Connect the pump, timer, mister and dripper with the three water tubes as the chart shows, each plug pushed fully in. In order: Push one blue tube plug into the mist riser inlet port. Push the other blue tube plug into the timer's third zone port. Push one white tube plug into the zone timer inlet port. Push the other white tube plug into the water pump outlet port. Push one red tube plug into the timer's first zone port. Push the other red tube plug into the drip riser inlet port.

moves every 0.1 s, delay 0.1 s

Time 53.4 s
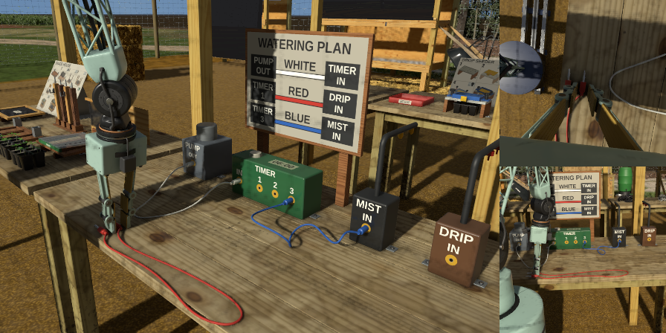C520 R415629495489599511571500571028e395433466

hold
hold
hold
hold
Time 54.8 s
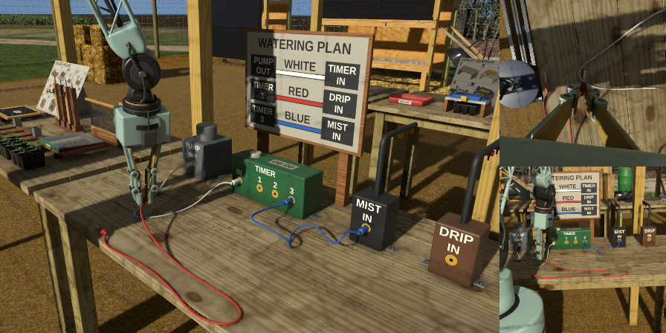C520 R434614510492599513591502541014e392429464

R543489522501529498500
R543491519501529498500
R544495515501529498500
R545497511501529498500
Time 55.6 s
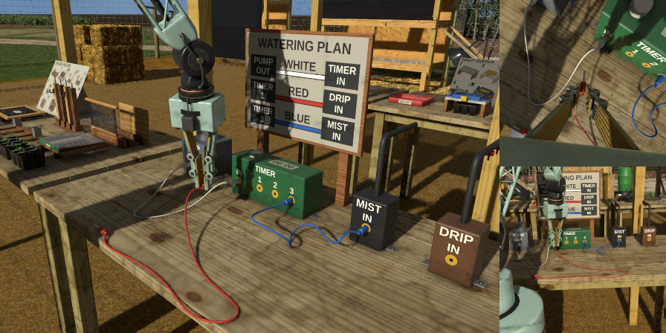C520 R474610519504599513590502456014e403439465

R547515500500523498500
R542519507500519497500
R532517514500513497500
R523511516500507497500
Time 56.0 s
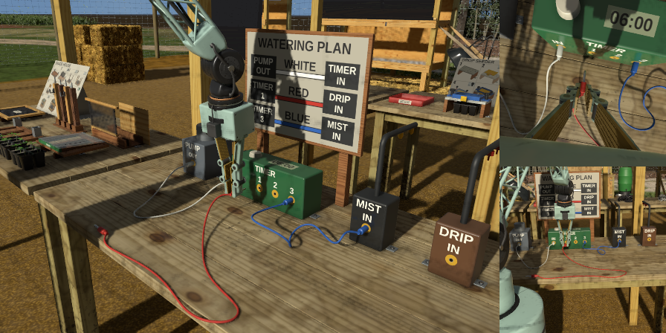C520 R492617521508599511574502433014e412451468

R514506514
R509504510501501498500
hold
hold
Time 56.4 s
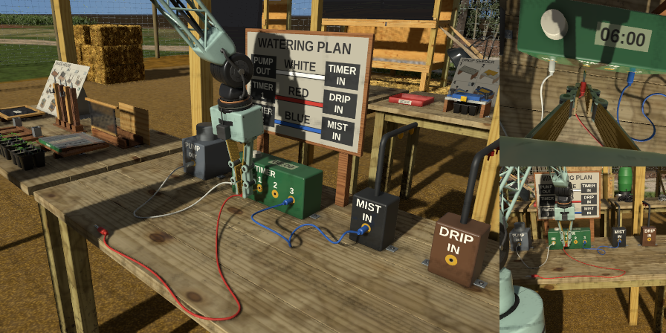C520 R496618526510599510572500430014e414455471

hold
R500500500
R502500502
R503500503
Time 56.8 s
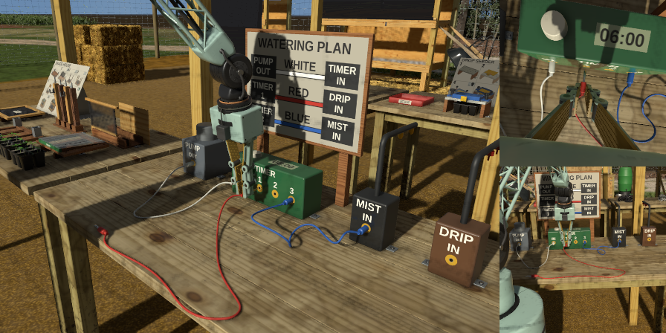C520 R497618526510599511572500430014e414455471

R503500504
R504500505
R505499504
R504500504
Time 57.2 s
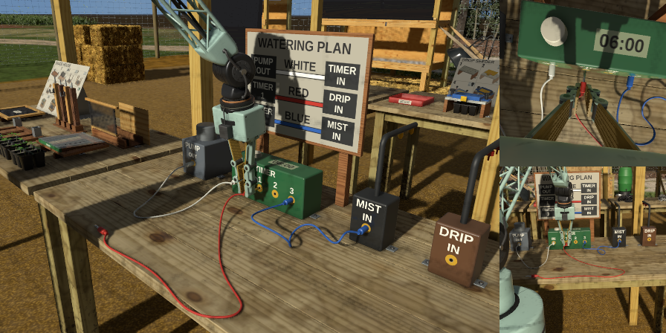C520 R498618528510599511572500430014e415457472

R504500504
R504500505
R504500504
R504500504
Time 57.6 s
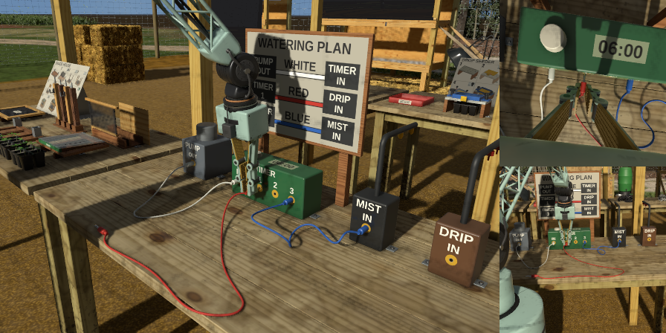C520 R500618529509599510572501430014e415458473

R504501505
R505500505
R505500505
R505500505
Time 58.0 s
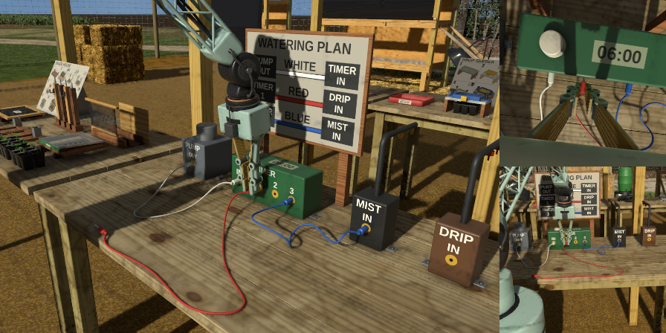C520 R501618531509599510572500430014e416460473

R505501505
R506501506
R507500507
R508500508
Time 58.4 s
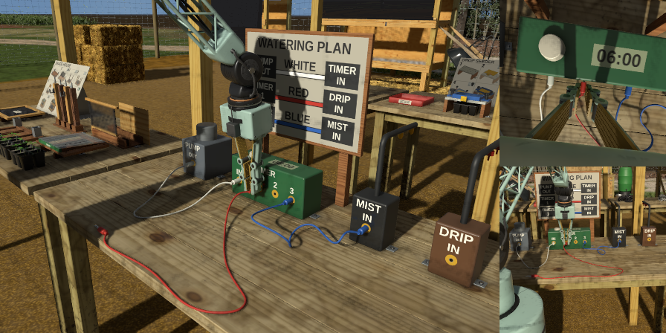C520 R502618532509599510572501430014e417461474

R507500507
R506500507501500498500
hold
hold
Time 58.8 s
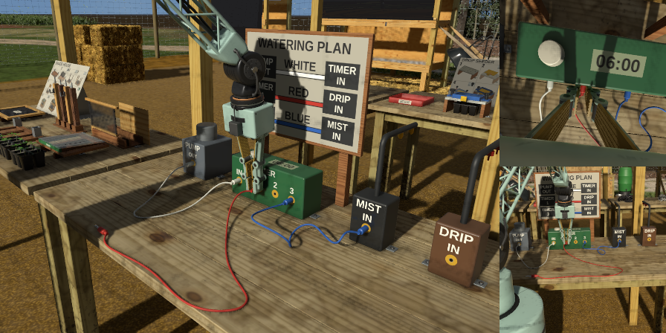C520 R503618533509599509572500430014e417462475

R502500502
R500500500
R499500499
hold
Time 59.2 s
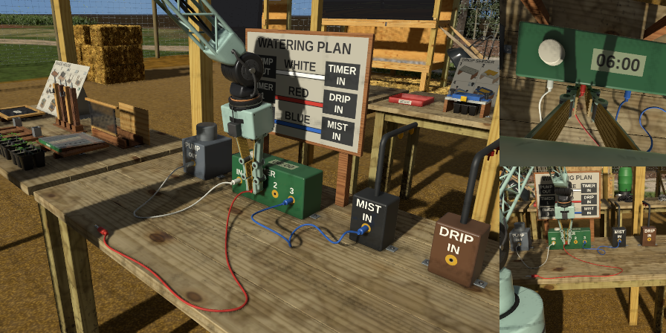C520 R503618533511599511572500430014e416461474

hold
R500500500
R500500500501500499500
hold
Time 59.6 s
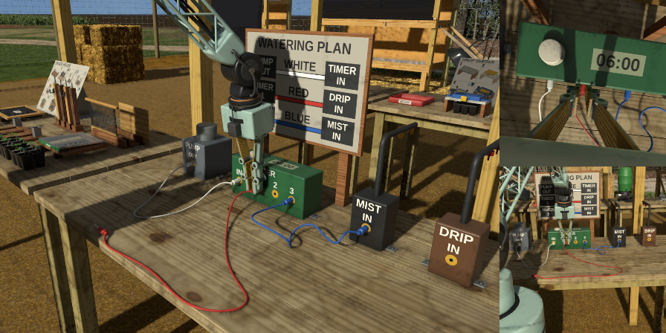C520 R503618533511599511572500430014e416461474

hold
R500500500499500501500
R500500500500500500500
R500501500501500499500
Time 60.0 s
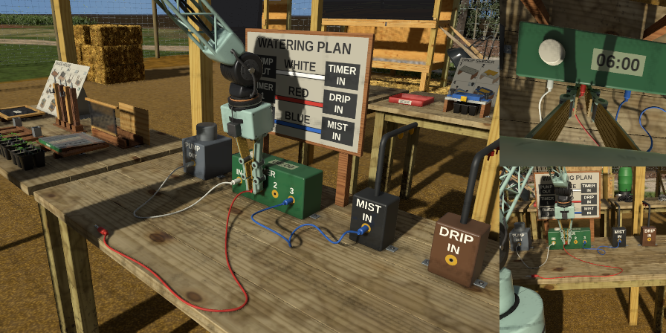C520 R503618533511599511572500430014e416461474

hold
hold
R500500500
R500500500500500500517
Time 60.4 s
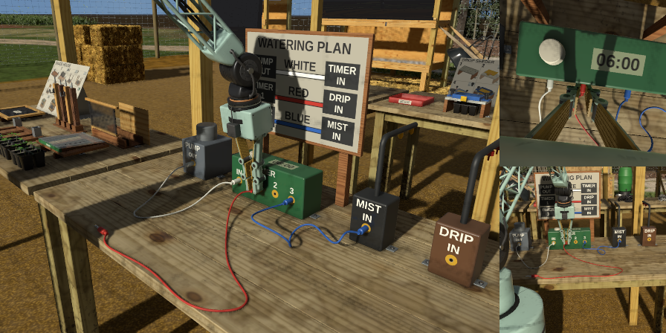C520 R503618533512599511572500430014e416460474

hold
hold
hold
hold
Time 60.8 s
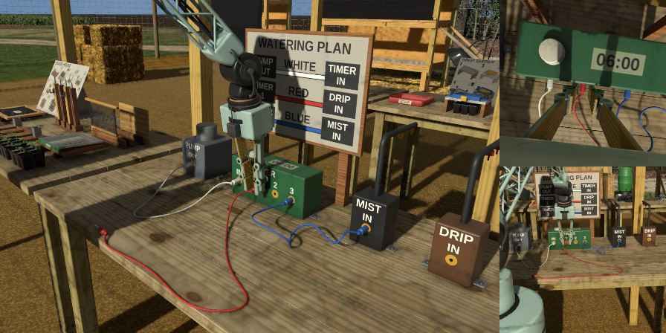C520 R503618533511599511572500430031e416461474

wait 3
R498493498500500501500
R495485495500499501500
R484476487500497501500
R471475479499493501500
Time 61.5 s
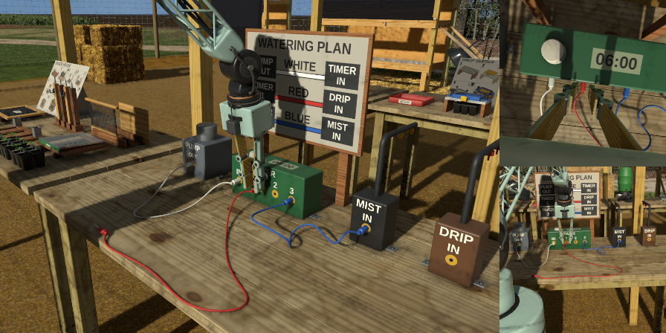C520 R501614531511599511573500431031e413455471

R459479474499487500500
R451486472500481501500
R448493472499477501500
R448497473499475502500
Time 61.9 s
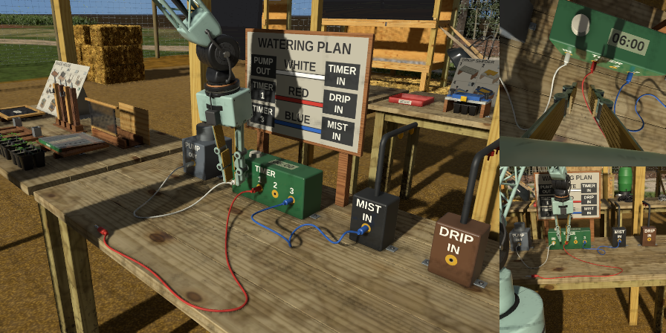C520 R483606520510599514586499449031e402438463

R447501476499473503500
R448502477498472503500
R448504479498471503500
R448505480499471503500
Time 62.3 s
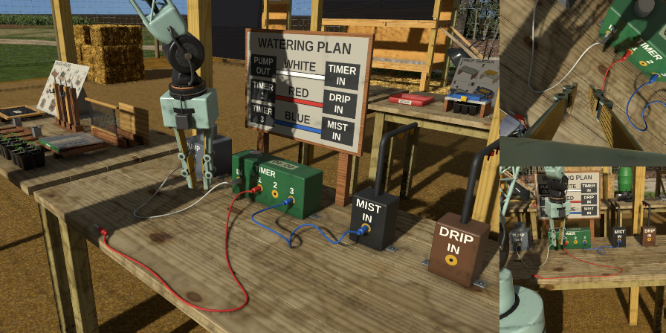C520 R464606511505599516598498482031e396430459

R449506480499471503500
R448508480499471503500
R448510480499472502500
R448510479499473502500
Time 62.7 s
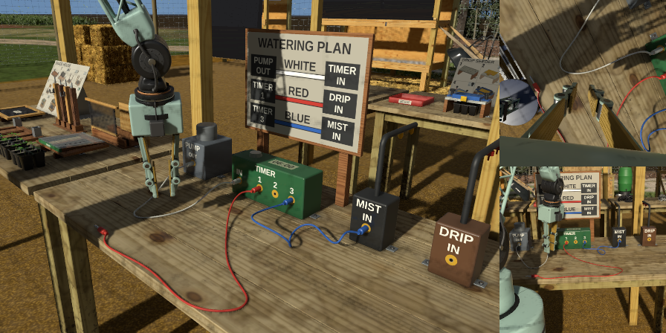C520 R439609501497599516595498530031e389423456

R447512479499474502500
R450514481499477503500
R457515483498483503500
R466515486498488502500
